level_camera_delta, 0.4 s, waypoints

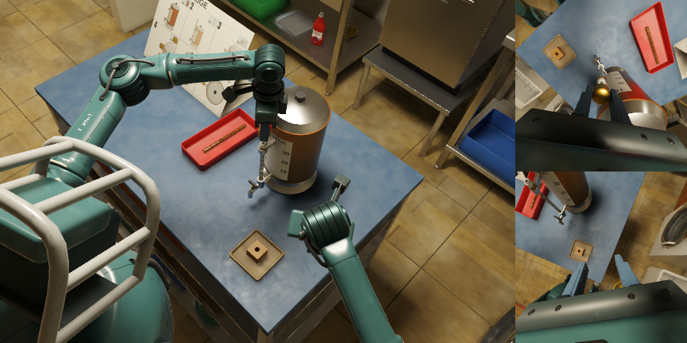R 144 798 417, 9 91 41, 98 -1 -21, 49. L 43 822 699, -1 100 0, 5 0 100, 29. Base. Camera 1120, 3 82 58, 100 -3 0

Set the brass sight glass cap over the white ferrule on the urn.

R500500500500500500500 L500530500500500500490
